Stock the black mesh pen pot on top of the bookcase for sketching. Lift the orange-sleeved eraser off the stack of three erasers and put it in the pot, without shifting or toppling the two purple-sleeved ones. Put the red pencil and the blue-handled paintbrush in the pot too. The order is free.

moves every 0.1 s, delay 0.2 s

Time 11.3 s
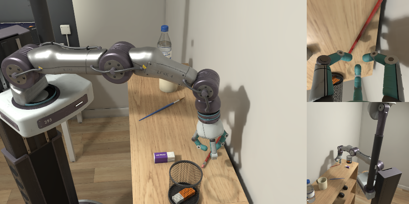C535 R544648393518598495585482450023t500480610i515509609m485509610e479583410

R496512499
R497511499t500500501
R498508499
hold
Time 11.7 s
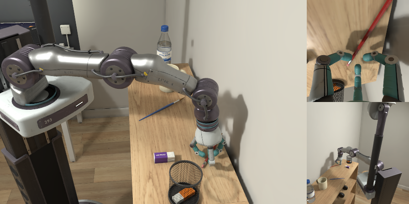C535 R543655393517599496585483449026t500480611i517510611m484509611e479586409

hold
R497490498500500500500
R495482494500500501500
R492486488500500502500
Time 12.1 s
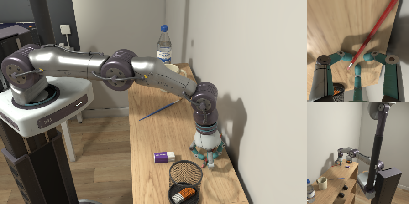C535 R543657393517599495585483449026t500480611i517510611m483510611e479588409

R489495484500500502500
R491504488
R495509494
R497511499
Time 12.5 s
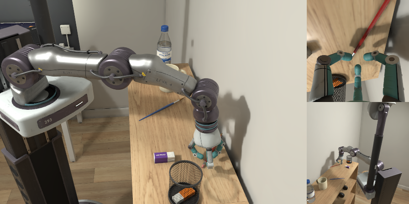C535 R541652389514599496585486450027t500480611i517510611m483510611e478585407

R498511500
R498507500
hold
Rt500499501
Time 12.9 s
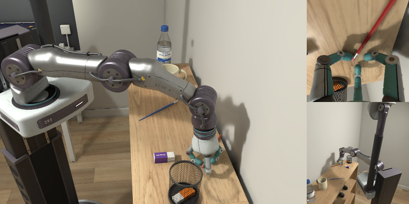C535 R540657387514599495585486449027t500480611i517510611m483510611e478587406

Rt500498501
R499500499
R500497501t500498502
R502494504t500498502
R504495509500500498500
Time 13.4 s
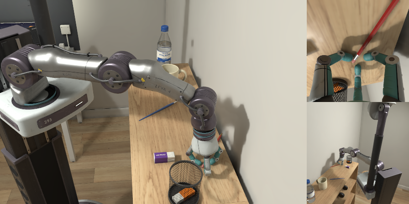C535 R540657387514599495585486449026t500481610i517510611m483510611e478587406

R505498511t500500499
R503501508500501498500t500501499
R501505504
hold
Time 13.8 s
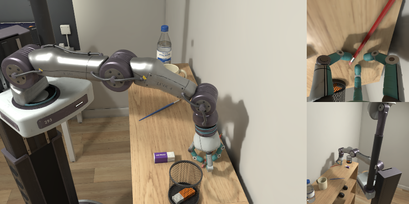C535 R542656390515599496585485449027t500479612i517510611m483510611e479588408

hold
Rt500499501
hold
Rt500504502i495497500m504497500
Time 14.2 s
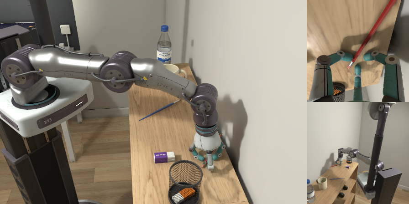C535 R543657392516599495584484449026t500481610i517510611m483510611e479588408

Rt500504501
Rm505497500
R498501499t500503501i495497500m505497500
Rt500503501i495497500m505497500
Ri495497500m505497500
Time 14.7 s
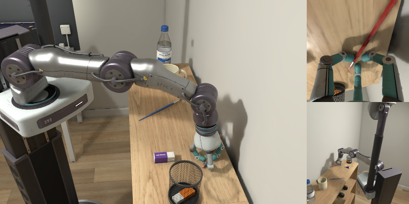C535 R543657392516599495584484449017t500485610i513507611m487507611e479588409

Rt500503501i495497500m505497500
Rt500499500i495497499m505497499
Ri495497499m505497499
Rt500500499i498499499m502499499
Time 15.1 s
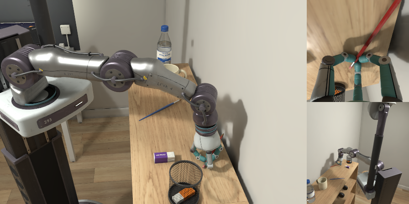C535 R543657392516599495584484449007t500488611i508504612m492505612e479588409

Rt500503499i497498497m504498497
Rt500505498i496498496m505497495
hold
R498497499
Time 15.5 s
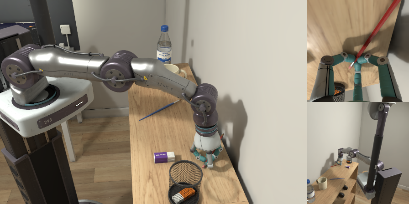C535 R543657392516599495584484449004t500487610i505503611m494504611e479588408

R499493499
R499490500
R498489500
R497488500
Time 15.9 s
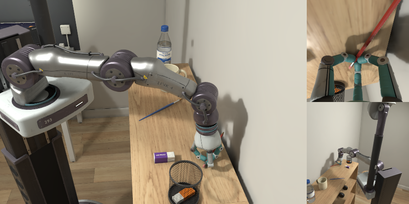C535 R543656391516599495584484449004t500487611i505503611m494503611e479587408

R497486500
R498483499
R498482499
R498488500
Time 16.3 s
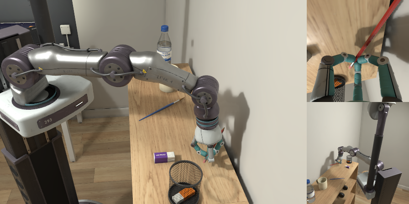C535 R543650392516599495584484449004t500487611i505503611m494503611e478584409

R498495500
hold
hold
R496490496498495497500
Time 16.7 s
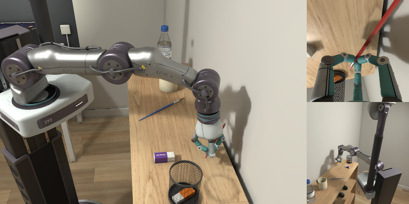C535 R543646392516599495584484449004t500487611i506503611m494503611e478582409

R495479492496489494500
R492466489493484491500
R491457485490479489500
R489450482487476488500
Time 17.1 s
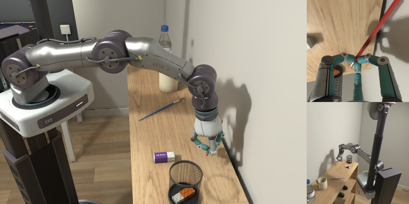C535 R542641389522597493588477459004t500487611i506503611m494503611e476574408

R489448480484475488500
R489451479481474489500
R490455479479475490500
R490461480477476491500
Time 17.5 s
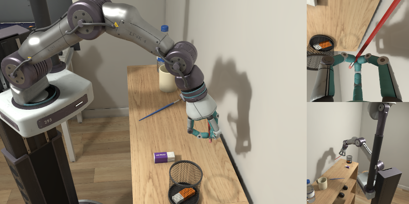C535 R540619382543589485590456498004t500487611i506503611m494503611e465552408

R490466480476477492500
R491472480474479494500
R491478480473480495500
R491484481472481496500
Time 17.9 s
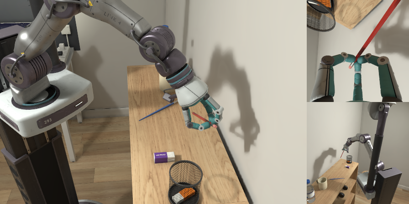C535 R537603374561575474577453544004t500487611i506503611m494503611e453540409

R491488481471483497500
R492492481470484499500
R492496482469486500500
R493499484472488500500
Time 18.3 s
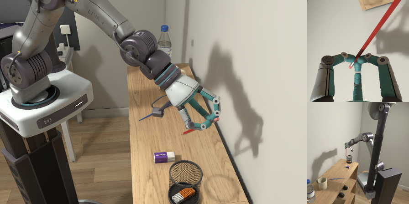C535 R534596366573558464558476578004t500487611i506503611m494503611e447535409

R494501487477491501500
R495501492486495501500
R497500496495499500500
hold
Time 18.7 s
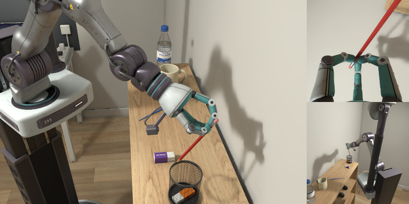C535 R532595360579544457544509589004t500487611i506503611m494503611e446536407

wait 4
R498500499
hold
hold
hold
R500509499
R501521499
